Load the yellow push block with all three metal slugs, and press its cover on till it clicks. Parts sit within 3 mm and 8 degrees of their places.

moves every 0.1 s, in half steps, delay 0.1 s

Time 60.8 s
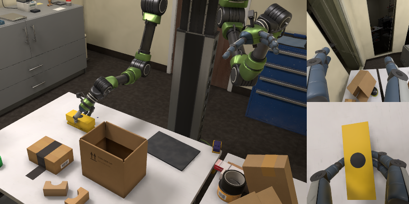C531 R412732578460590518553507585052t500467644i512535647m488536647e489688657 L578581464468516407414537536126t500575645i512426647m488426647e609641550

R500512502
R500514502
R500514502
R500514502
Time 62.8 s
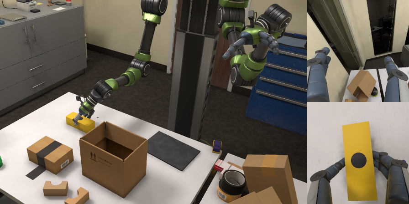C531 R412735577459590518552507585052t500469644i512537646m488538646e489687656 L578581464468516407414537536126t500575645i512426647m488426647e609641550

R500498502
hold
hold
hold
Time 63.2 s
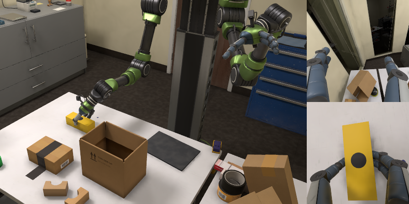C531 R412735577459590518552507585052t500469644i512537646m488538646e489687656 L578581464468516407414537536126t500575645i512426647m488426647e609641550

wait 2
R500502504t500528490i500473494m500472494
R500500504498500500500t500513497i500487498m500487498
R500480506t500499500i500501500m500501500
R500450506t500499500i500502500m500502500
R503412508t500498500i500503500m500503500
R511388513t500497500i500504500m500504500
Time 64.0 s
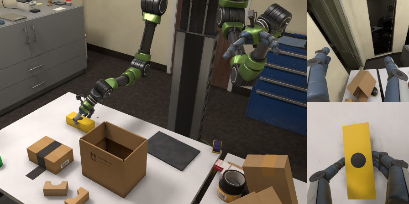C531 R412731578459590517552507585057t500466644i512539646m488540646e489687657 L577581464468516407414537536126t500575645i512426647m488426647e609641550

R526396530t500489501i500509500m500509500
R539418545t500482501i500514500m500514500
R544446552i500510500m500510500
R540468547i500506500m500505500
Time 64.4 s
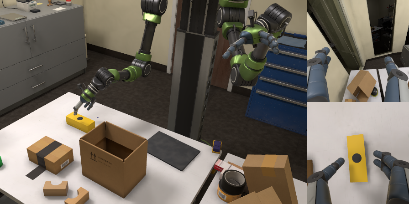C531 R416716582459590517552508585081t500452645i512550646m488550646e491689661 L578581464468516407414537536126t500575645i512426647m488426647e609641550

R527484534t500496500
hold
hold
hold
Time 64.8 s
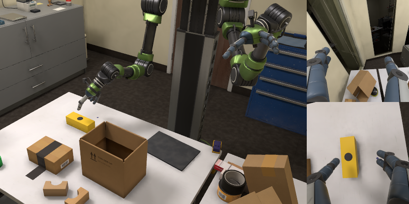C531 R420713587459590517552508585089t500446645i512553646m488553646e494690664 L578581464468516407414537536126t500575645i512426647m488426647e609641550

hold
hold
hold
hold
